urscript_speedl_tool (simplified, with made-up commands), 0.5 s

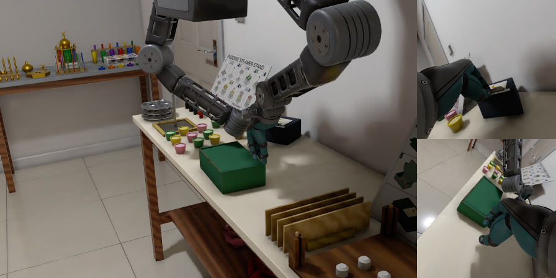R 119 498 1173, 10 99 -7, -31 10 94, 28, tips 15 25 125, 21 68 126, 4 68 125, -12 69 122. L 199 535 1590, 48 69 54, -21 69 -69, 0, tips 15 -42 124, 17 -53 126, 6 -44 64, -10 -42 56. Base. Camera 1427, -2 35 94, 100 5 0

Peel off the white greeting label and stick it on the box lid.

right: speedl(in_tool([0.000, 0.000, 0.000, 0.00, 0.00, 0.00]), a=5)
right: rq_move(181)
right: set_thumb([0.000, 0.000, 0.000])
right: set_index([0.000, 0.000, 0.000])
right: set_middle([0.000, 0.000, 0.000])
right: set_ring([0.000, 0.000, 0.000])
left: speedl(in_tool([0.009, -0.021, -0.088, 0.00, 0.00, 0.00]), a=5)
left: rq_move(255)
left: set_thumb([0.000, 0.013, 0.005])
left: set_index([-0.003, -0.014, 0.007])
left: set_middle([0.000, 0.000, 0.002])
left: set_ring([0.000, -0.002, 0.001])
set_base([0.000, 0.000, 0.000])
